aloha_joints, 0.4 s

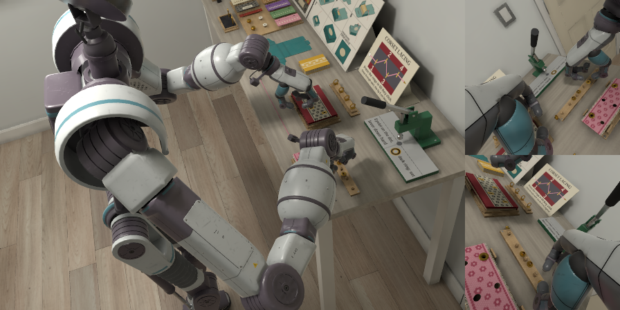R joints 42 37 -57 111 28 -64 31, 596 -39 49, 1 0 -100, 87 50 1, 10, tips 24 37 133, 26 80 135, 9 55 93. L joints 20 34 -19 128 30 -85 17, 541 167 157, 1 -1 -100, -94 35 -1, 11, tips 25 -36 133, 26 -80 135, 8 -54 93. Torso joints 557. Base. Camera 189 -1028 1293, 6 69 -72, 95 -26 -17
[0.353, 0.588, -0.337, 2.242, 0.521, -1.475, 0.303, 0.09, 0.025, -0.036, 0.133, 0.026, -0.080, 0.135, 0.008, -0.054, 0.093, 0.736, 0.642, -0.993, 1.934, 0.495, -1.119, 0.541, 0.09, 0.024, 0.037, 0.133, 0.026, 0.080, 0.135, 0.009, 0.055, 0.093, 0.557, 0.000, 0.000, 0.000]

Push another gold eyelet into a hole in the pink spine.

[0.353, 0.588, -0.338, 2.242, 0.521, -1.476, 0.304, 0.09, 0.025, -0.036, 0.132, 0.026, -0.080, 0.135, 0.008, -0.054, 0.093, 0.729, 0.651, -0.991, 1.884, 0.512, -1.070, 0.507, 0.09, 0.024, 0.037, 0.133, 0.026, 0.080, 0.135, 0.009, 0.055, 0.093, 0.557, 0.000, 0.000, 0.000]
